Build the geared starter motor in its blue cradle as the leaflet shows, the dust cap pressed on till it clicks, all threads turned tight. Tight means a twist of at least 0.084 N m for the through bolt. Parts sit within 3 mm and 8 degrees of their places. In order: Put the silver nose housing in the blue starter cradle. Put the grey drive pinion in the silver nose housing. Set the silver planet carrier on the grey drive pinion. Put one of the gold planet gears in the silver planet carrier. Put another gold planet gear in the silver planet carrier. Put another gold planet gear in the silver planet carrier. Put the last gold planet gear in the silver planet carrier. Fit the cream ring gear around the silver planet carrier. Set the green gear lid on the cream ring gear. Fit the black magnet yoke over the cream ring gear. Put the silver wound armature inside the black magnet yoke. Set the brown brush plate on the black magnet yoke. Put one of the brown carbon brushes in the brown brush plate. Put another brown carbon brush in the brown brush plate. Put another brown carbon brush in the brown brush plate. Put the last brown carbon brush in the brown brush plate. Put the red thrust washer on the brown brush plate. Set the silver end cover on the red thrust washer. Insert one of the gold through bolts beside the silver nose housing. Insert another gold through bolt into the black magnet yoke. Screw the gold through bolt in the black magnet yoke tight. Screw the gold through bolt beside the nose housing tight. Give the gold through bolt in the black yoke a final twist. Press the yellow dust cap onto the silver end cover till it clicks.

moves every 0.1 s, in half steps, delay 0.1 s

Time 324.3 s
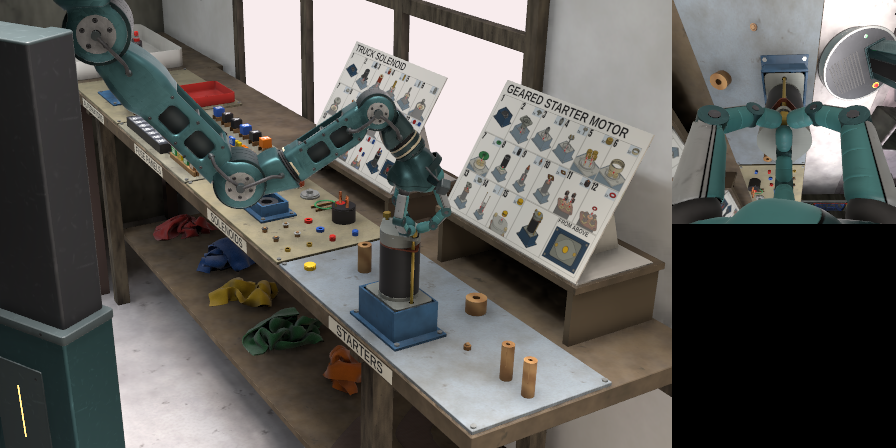C523 R535685662501600500400501504008t500488637i511506636m490506636e458655653

R497516499501550502500
R499516498499594503500m499500503
R500514500499614503500
R500514500499620503500m498501505
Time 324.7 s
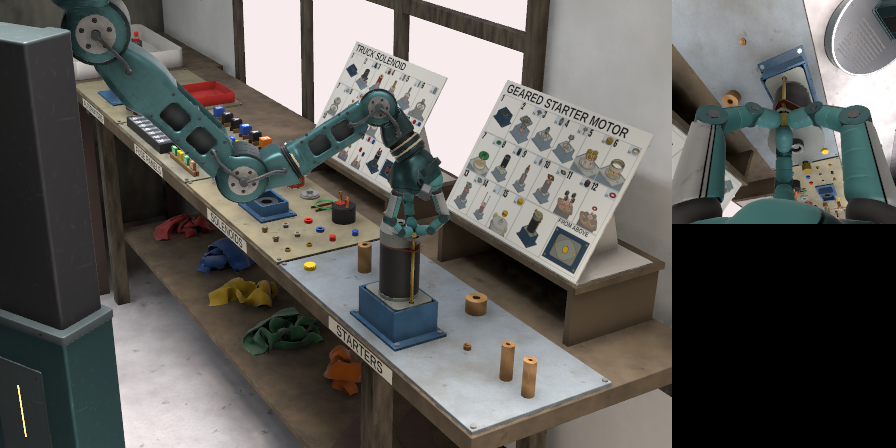C523 R535686662500600501412500548007t500488636i511506636m491505633e459654656

R500514500499622503500t500501500
R500510500498604501500i499499500m497502506
R500502500496520502500
R500492500497432504500m496502506
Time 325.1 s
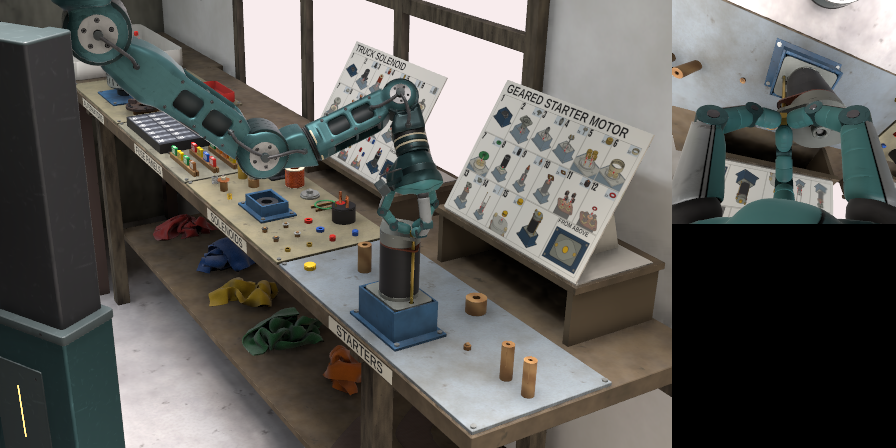C523 R535686662501600501469500595007t500488637i511506637m491505634e467645662

R499494498499392503500t500501500m496502506
R499498498500382500500m496502504
R497502499499380498500
R498506501499390498500
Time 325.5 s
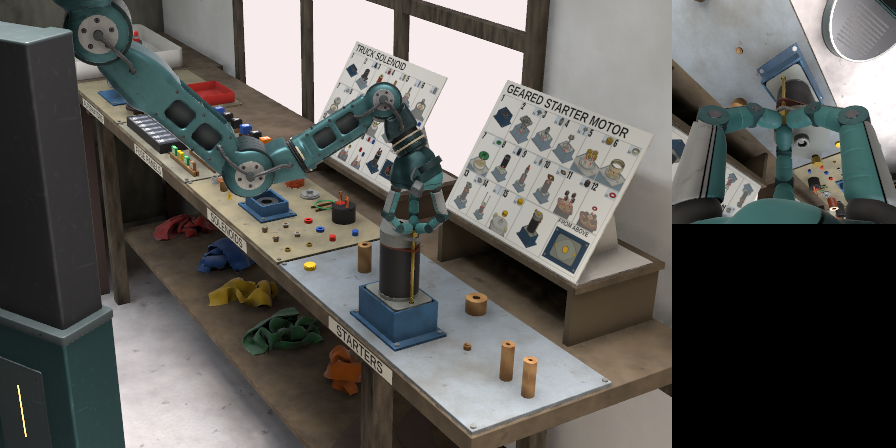C523 R535685662499600500410499544007t500489637i510506637m489506639e461652658

R500514500502432499500t500499500m498501501
R502522499502484499500
R500518500500546500500m501500498
R498514501499594503500m502499497
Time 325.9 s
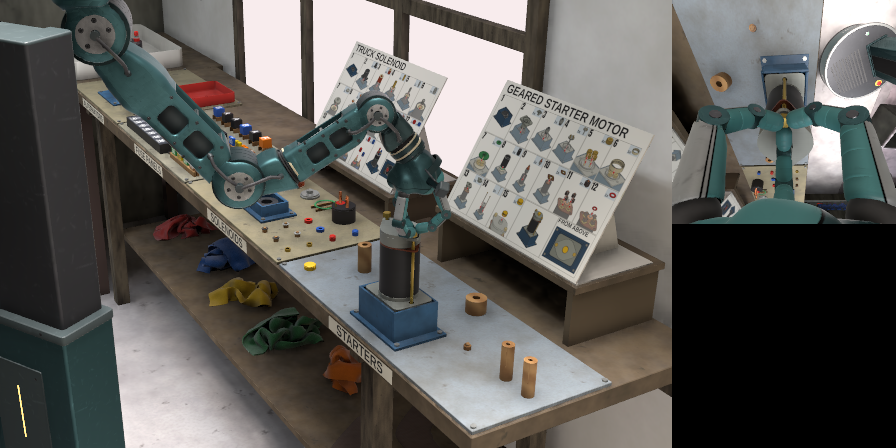C523 R536686661501600500401501511008t500490634i510506636m487507640e458655653

R498514501499616503500t500497504
R501514502501620502500t500497505m503498497
R501512502501620502500
R500510500498604501500t500495506
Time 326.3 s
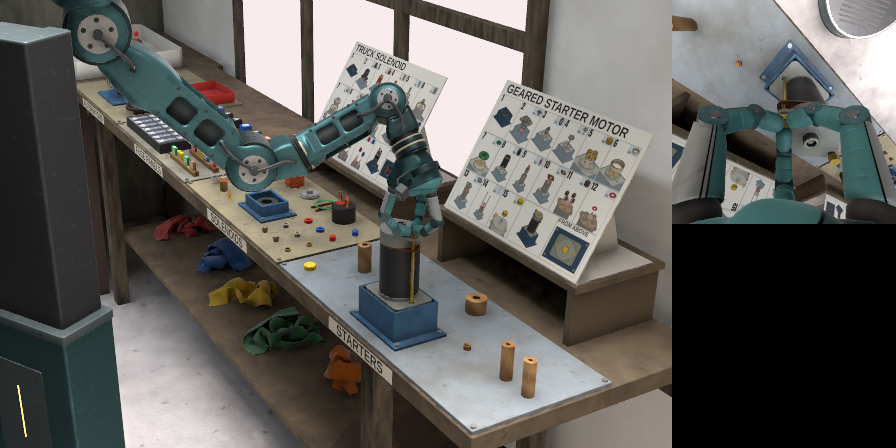C523 R535686662501600501442500582007t500491633i511506636m488507637e463650659

R500500500498522501500t500494507m503498498
R501492502499432503500
R500494500498392501500t500494507
R500500496500384500500
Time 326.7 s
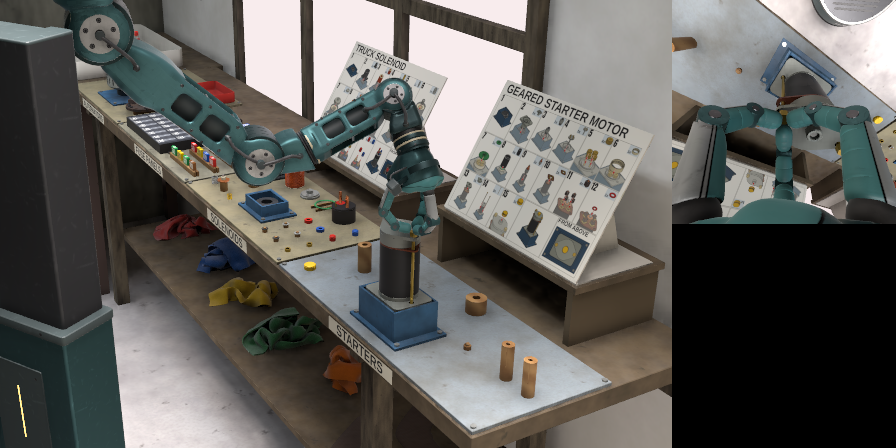C523 R535685662500600500438499579007t500488637i511506637m490506636e465648661

R498504496500382500500m500500501
R502504499499388498500t500497502m499501501
R503504501501430497500
R503504501502476499500t500500499
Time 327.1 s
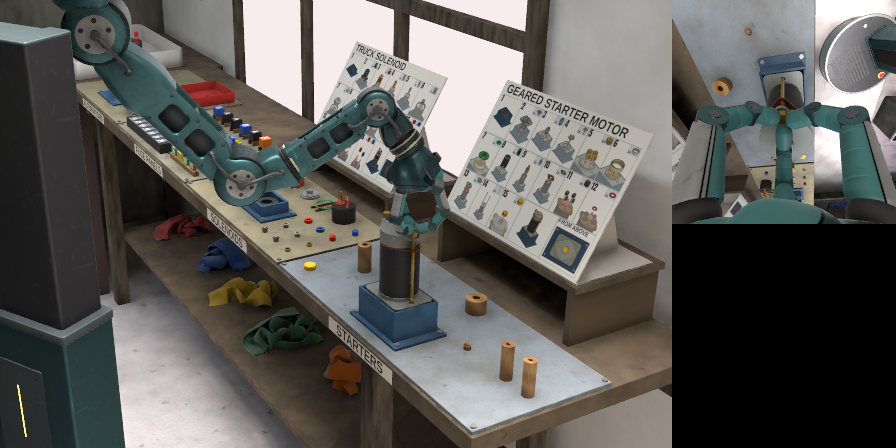C523 R535685661500600499400500508008t500485640i510506637m490506636e459655654

Rt500503497
Rt500503497
Rt500502498
hold
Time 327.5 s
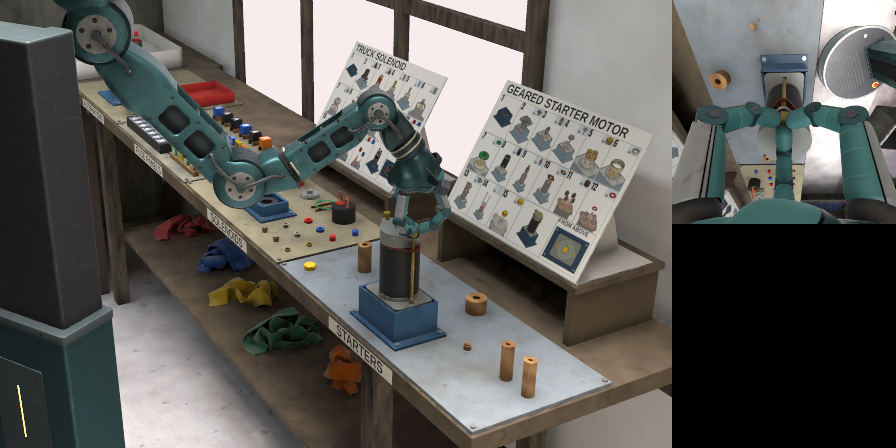C523 R535685662500600500400500504007t500487637i510506636m490506636e458655653

hold
Rt500501499
R500500500
hold
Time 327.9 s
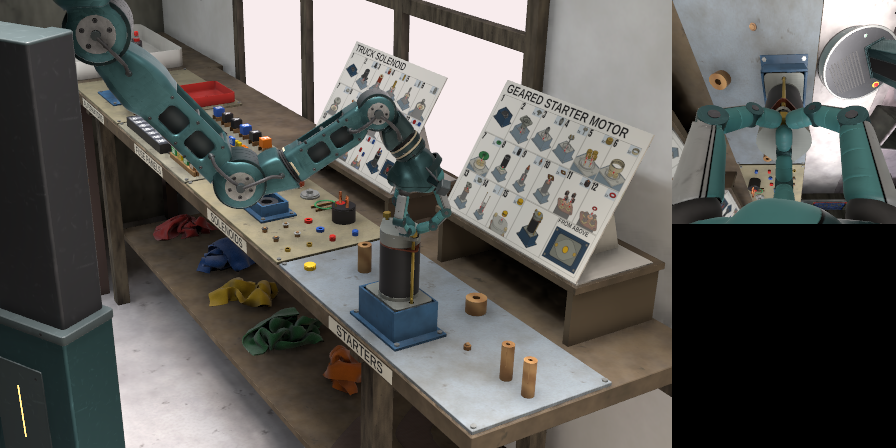C523 R535685661500600500400500504007t500488637i510506636m490506636e458655653

hold
R499510498
R500518500500508500500
R497518499499550503500i501500501
R498518501499594503500
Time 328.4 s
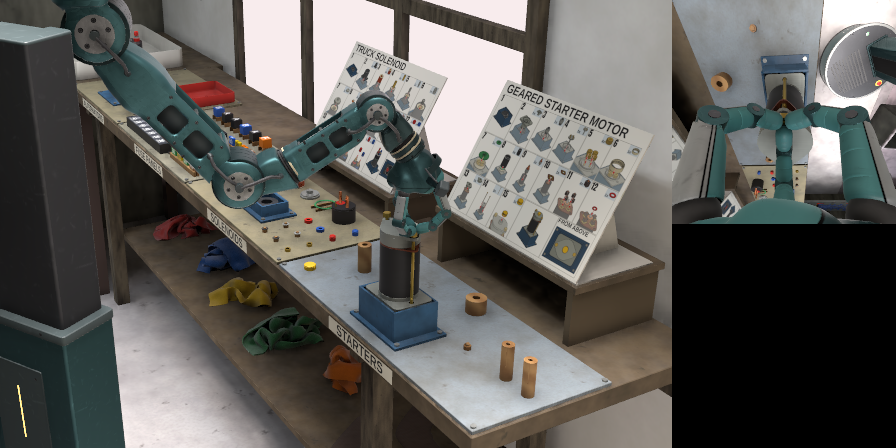C523 R535686661501600501401501512005t500489635i509505635m490506635e458655653

R498516501499614503500t500498502i502501502
R501516502501620502500t500498503m499501503
R503516501499620503500i503502503
R502514499498604501500t500497504
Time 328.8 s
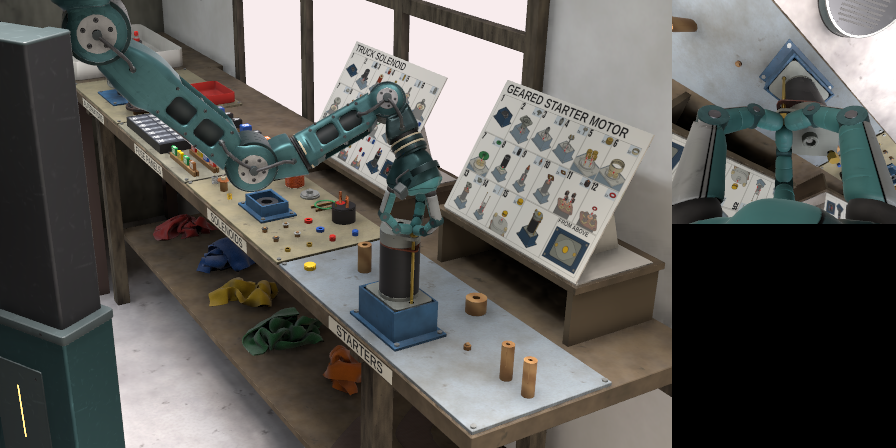C523 R535686662501600501443499582004t500490634i509505635m491505635e463650659

R502504499498520501500m498501504
R502494499499432503500t500496504i503502504
R500496500499390503500t500496504i503502503
R499500498498382501500t500498502m498501502
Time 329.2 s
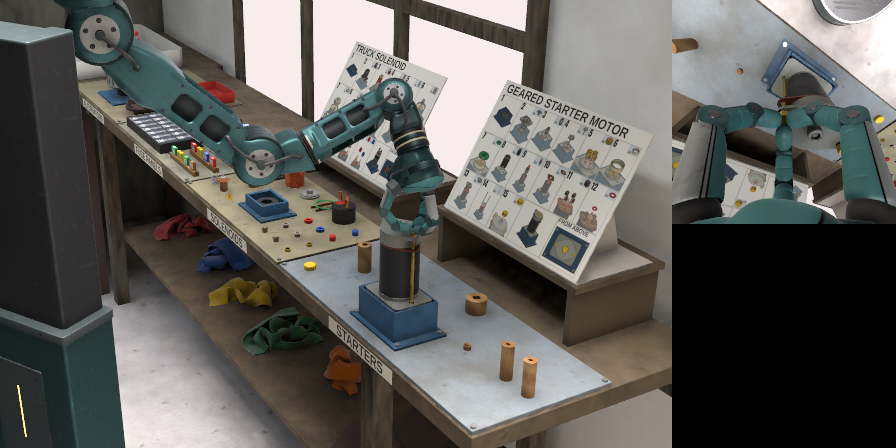C523 R536685662500600501439499579008t500487638i511506638m490506638e465648661

R496502497499382498500t500501499i501500501m498501501
R497502499501388497500t500502498i500500499
R502502499501430497500i498499498m499501500
Rt500501498
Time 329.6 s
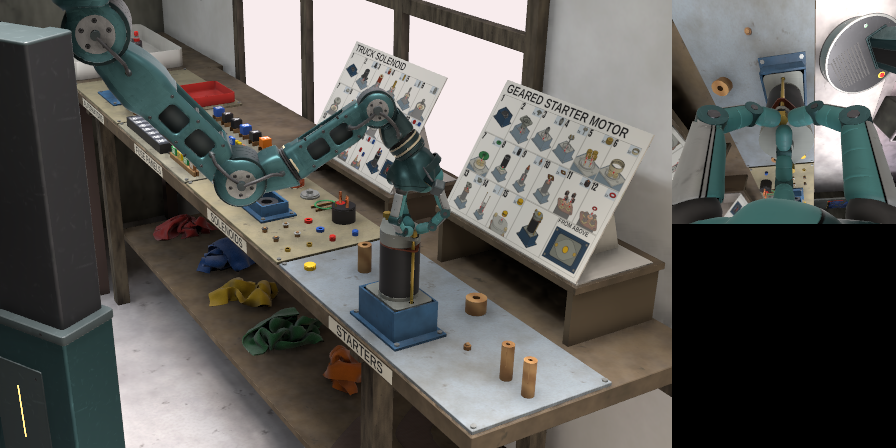C523 R535685661500600500400500508010t500487638i512507638m489506638e459655654

Rt500501499
R498500501500500500500
R498500501
R500498500m500500499
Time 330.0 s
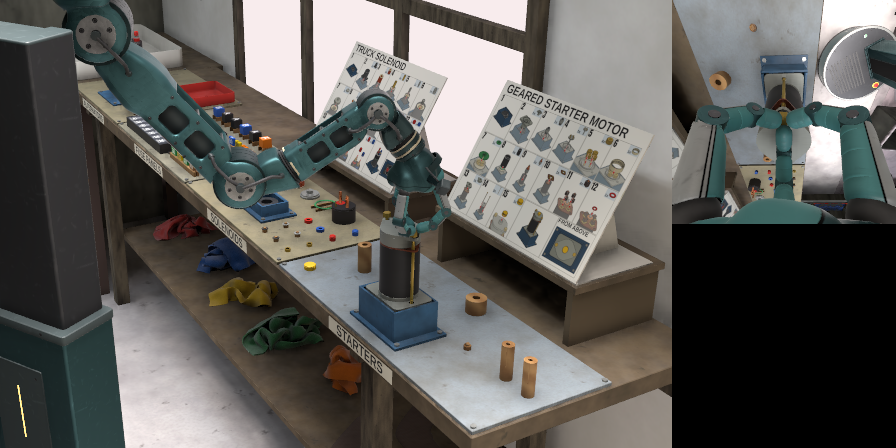C523 R535685661500600500400500504008t500488636i510506637m489506637e458655653

R498484501
R496470509m501500499
R483468533501498502500
R469478558501494502500
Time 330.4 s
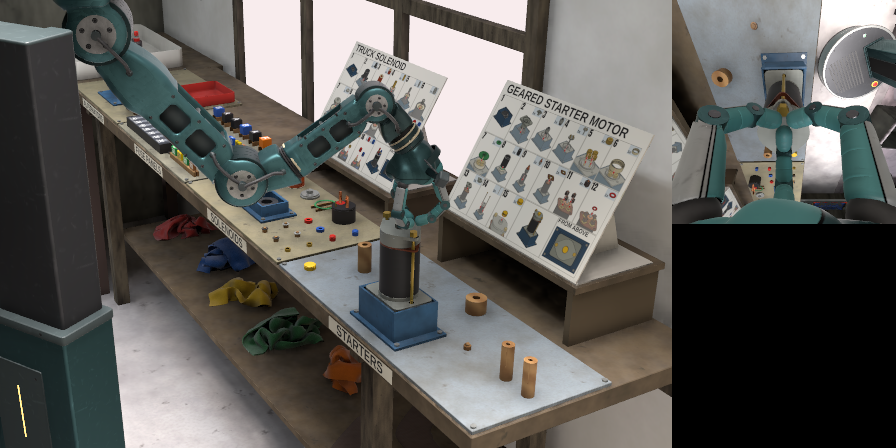C523 R534681663500600500400500504008t500488636i510506637m489506636e459655654

R461500573500494500500
R459518574500494500500
R467520559500494500500
R479514539
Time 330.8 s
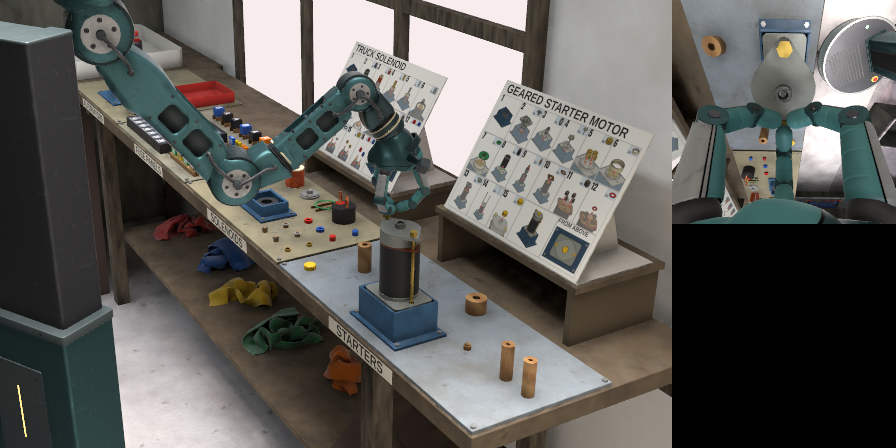C523 R526682678500600500400500499007t500488636i510506637m489506636e455657660

R491508518
hold
hold
hold
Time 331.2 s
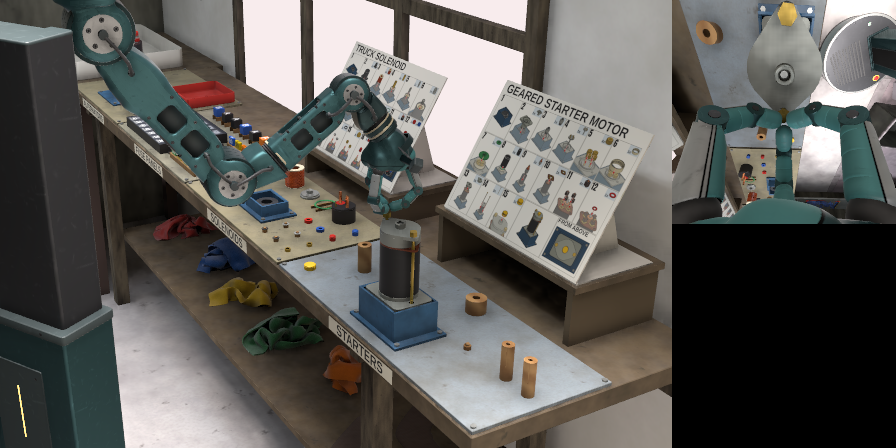C523 R524683682500600500400500498007t500488636i510506637m489506636e452658662

R500512500500488500500
R500524500500486500500
R498520501501534502500
R497516499499588503500t500499501m500500501
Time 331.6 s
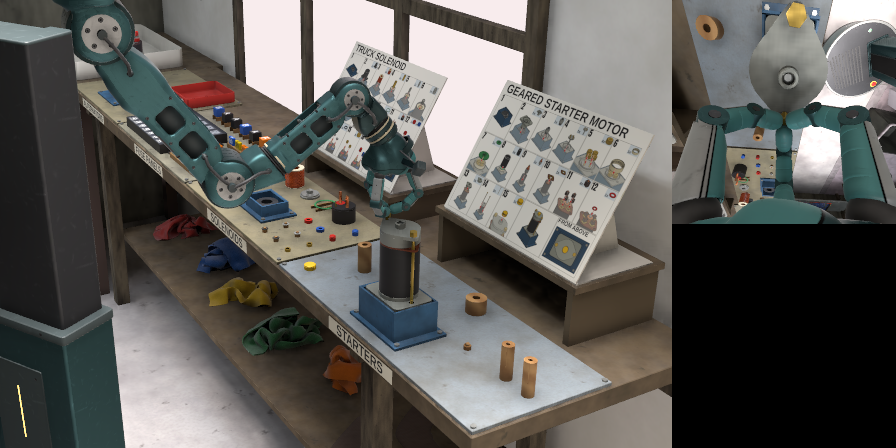C523 R525685682501600501400501496006t500489635i510506635m490506635e452658661

R500514500499614503500
R501514502499620503500t500498502i502501502m500500502
R501514502498620501500t500498503
R502512499498604501500i502501503m499500503
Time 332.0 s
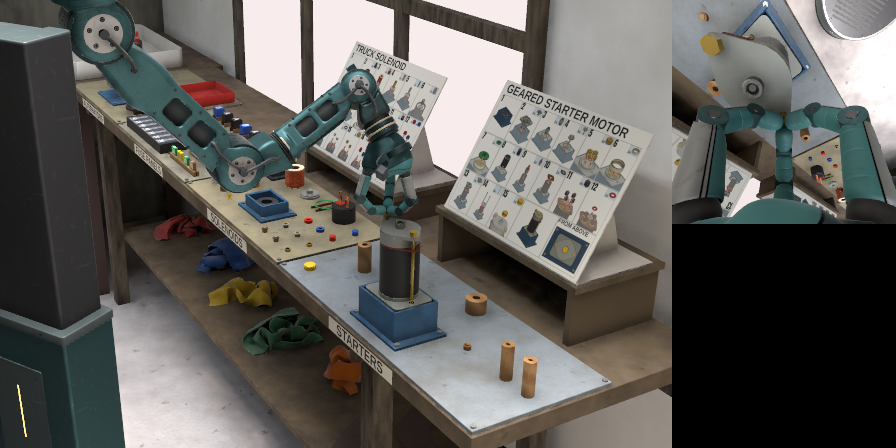C523 R524685682500600501430499571005t500490635i509505635m491505635e456654668

R502502499498520501500t500497503
R502492499499432503500t500497503i502501503m498501503
R499494498498392501500t500497503
R499498498499382498500
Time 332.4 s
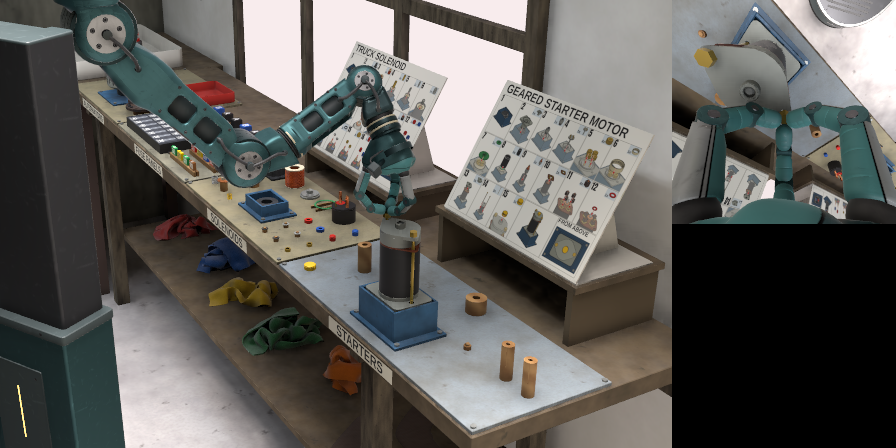C523 R525684682499600501426499568008t500487637i511506637m490506637e458652669

R497500499500382500500t500501499i500500499m500500499
R499502498500390500500
R502510499501432497500i499500499
R502518499501484497500
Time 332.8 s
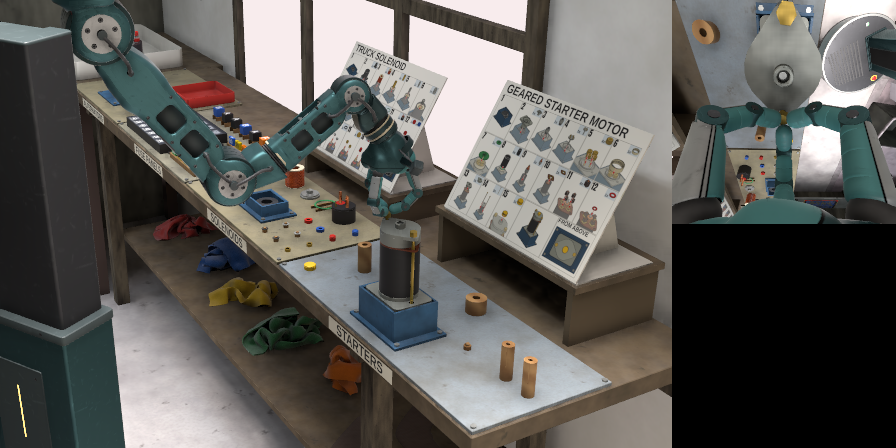C523 R524684682500600500400500492008t500488637i511506637m490506637e452658662

R498516501501546502500
R498516501500596504500
R500514500499616503500
R500514500498620501500
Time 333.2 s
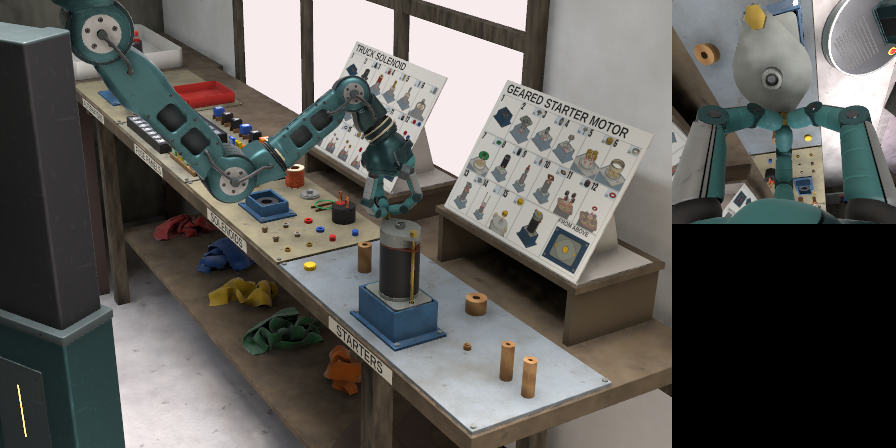C523 R524685682500600501406500533006t500489635i511506637m490506635e453657664

R501514502498622501500t500498503m499501503
R502510499498606501500
R502500499496522502500t500499502i497499499m500500501
R502492499496434502500t500501500i495497497m502499499
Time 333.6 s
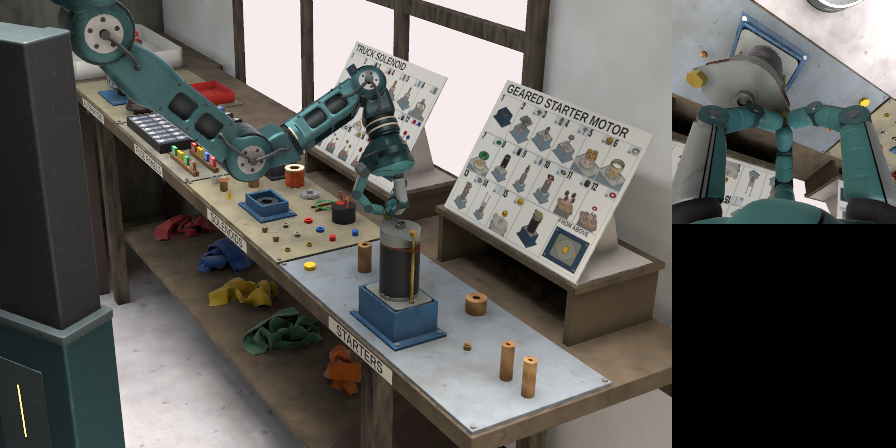C523 R524685682501600501454499589006t500489635i511506637m491505635e459650670

R502492499498392501500i494497496m503498498
R501496497500382500500t500502499
R499498498502382499500t500498501i501500500m498501502
R499502498502392499500
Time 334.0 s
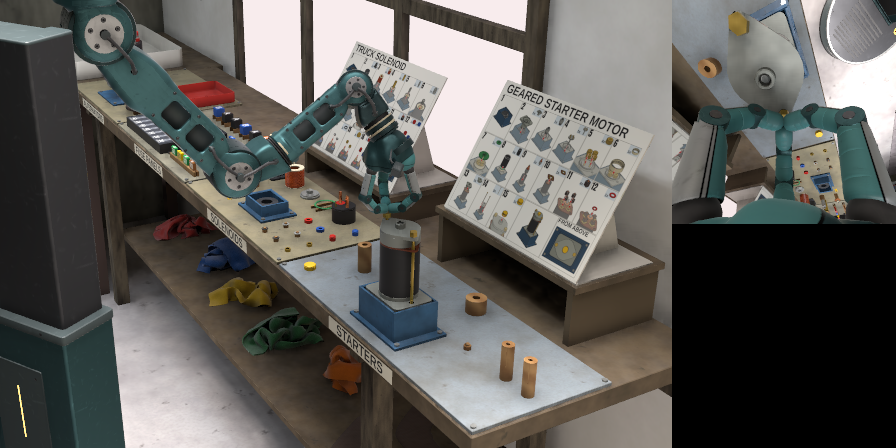C523 R524684682499600500404499528001t500490635i507504635m493504634e454656666

R502512499499434498500
R502520499499484498500
R498516501501546502500
R498516501502594504500
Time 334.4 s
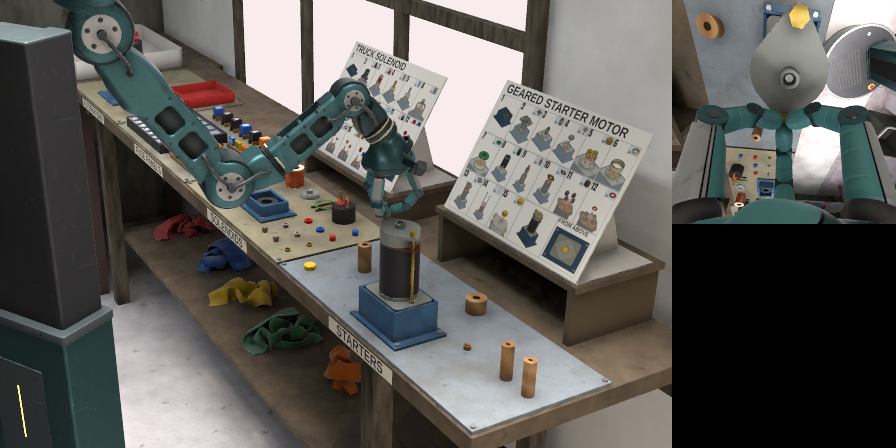C523 R525685681501600500400501495005t500489635i509505635m491505635e451658661

R500514500499616503500t500499502m498501502
R501514502499620503500i501501502
R501514502498622501500t500498503m498501503
R500512500496606502500i502501503m497502503
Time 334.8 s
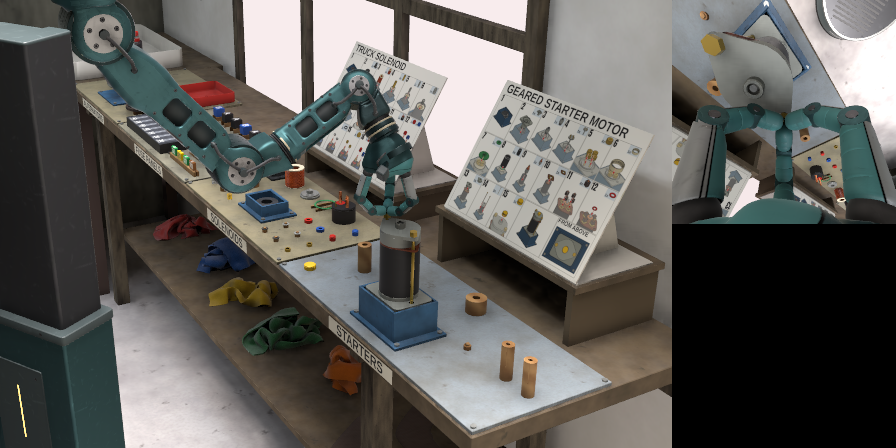C523 R524685682500600502429499571004t500490635i509505635m491505635e455654667

R500502500496522502500t500497504m497502504
R501492502498434501500
R500494500498392501500i502501503
R498498496500384500500i501500500
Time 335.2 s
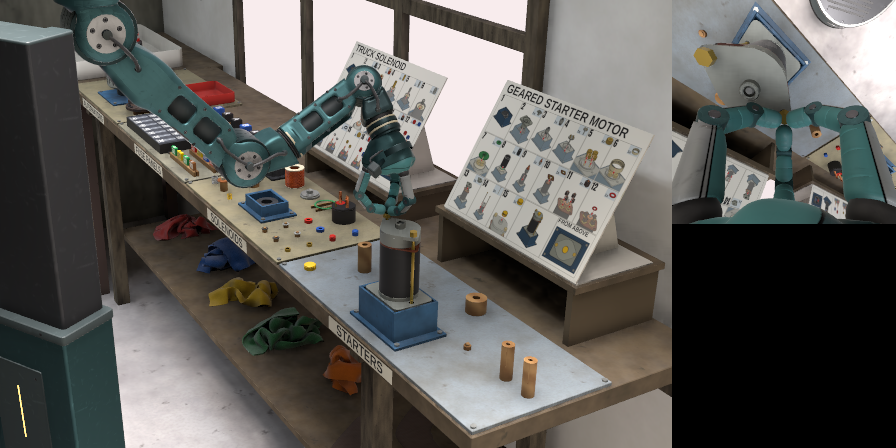C523 R525684682500600501426499567009t500487638i511506637m489507638e457652669

R498500496500382500500t500501499i499500499m501500499
R499502498499390498500t500501498m501499498
R502510499501432497500
R502518499502484499500
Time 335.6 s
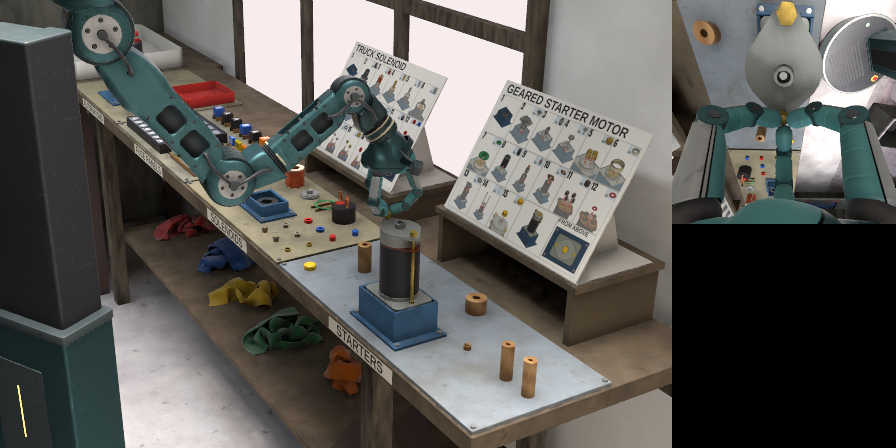C523 R524684682500600500400500492008t500488637i511506637m489506637e452658662

R498516501501546502500
R496514500499596503500
R498514501499616503500t500499502
R501514502499622503500m499501503
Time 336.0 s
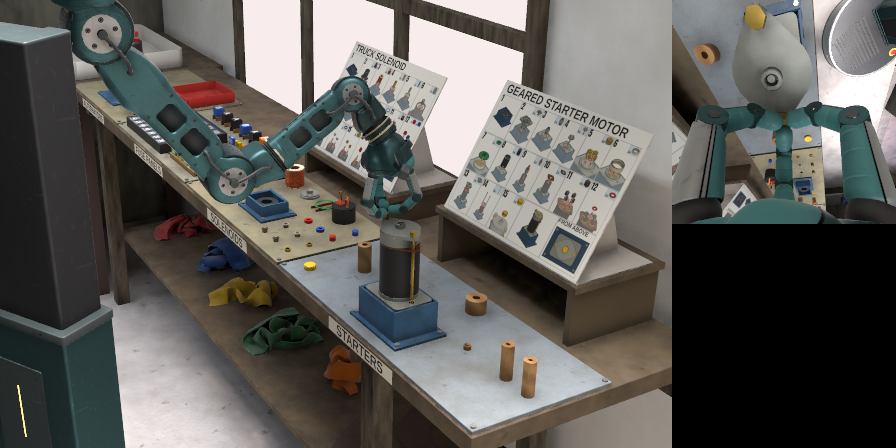C523 R524685682501600501406500533006t500489634i511506637m491505634e452657664

R503512501499622503500t500498503
R502510499498606501500t500497504m498501504
R502500499496522502500i499500499
R502490499496434502500t500496505m497502504
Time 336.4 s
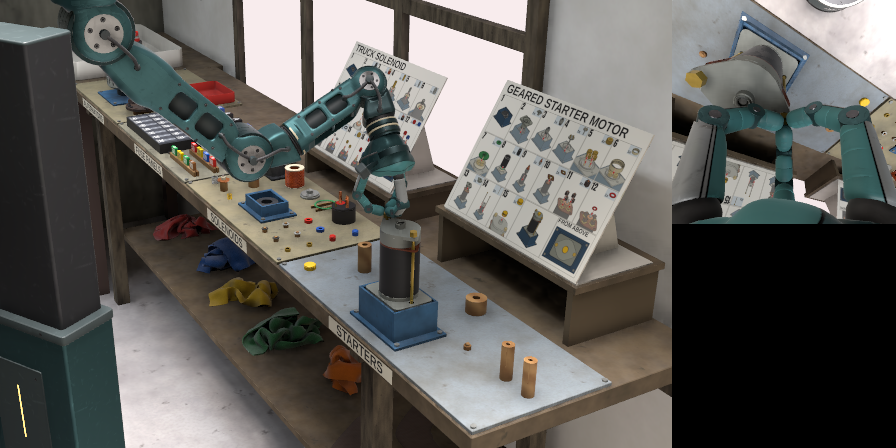C523 R524685682501600501454499589005t500490635i511506637m491505635e459650670

R501492497498392501500
R499498498500382500500m499501501
R496502497500382500500t500501499m501500499
R499502498499390498500t500502497
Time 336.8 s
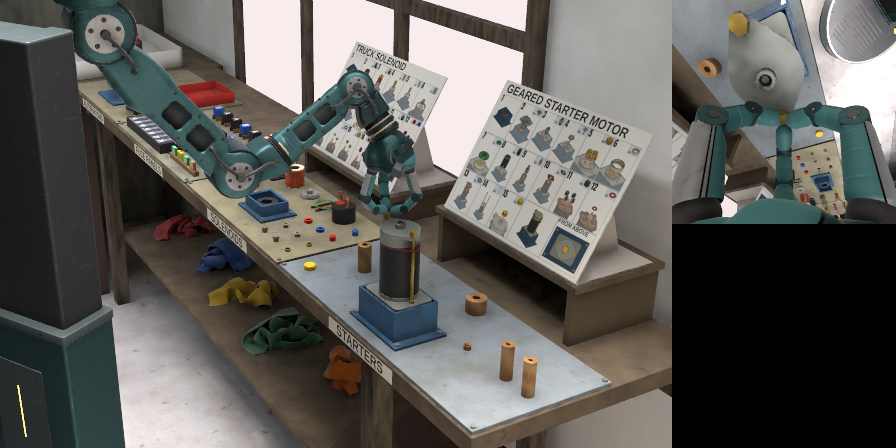C523 R524684682499600500404499529009t500486639i510506636m489507638e454656666

R500510500501432497500
R501518502502484499500t500501499m501500499
R500518500501546502500
R497514499499596503500i501500501
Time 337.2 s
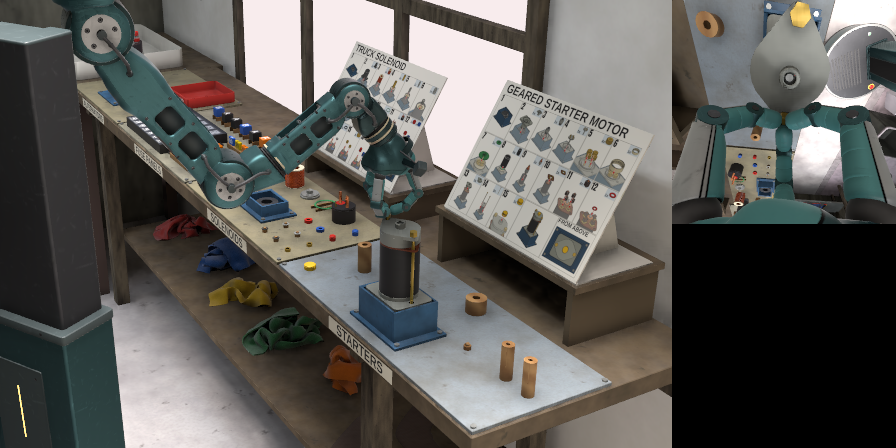C523 R524685682501600501400501494006t500488637i509505635m491505635e451659661

R500514500499618503500i502501503
R500514500499620503500m498501503
R500512500498622501500
R502510499498606501500i503501504m498501504
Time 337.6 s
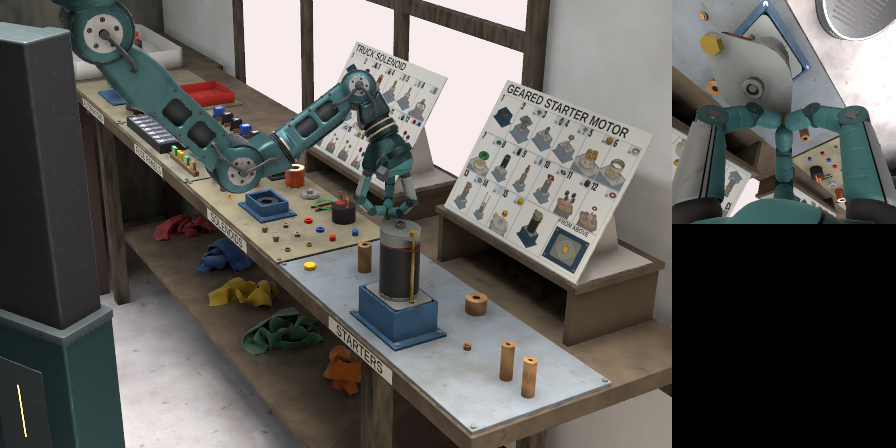C523 R524685682500600501429499571005t500488637i509505634m491505634e455654667

R502500499498522501500m497502504
R502490499496434502500i503502505m497502505
R500494500498392501500
R497498499500384500500i501501501m499500501
